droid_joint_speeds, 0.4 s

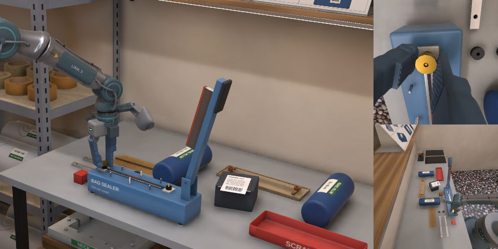R joints 37 22 103 -1 55 88, 448 -312 93, -1 -1 -100, 83 -56 0, 23. Torso joints 19. Base. Camera -1103 -1044 854, 90 27 -34, 31 -95 4

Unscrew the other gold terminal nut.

[-0.04, -0.03, 0.05, 0.01, -0.02, -2.14, 1.00, 0.000, 0.000, 0.000, 0.000]
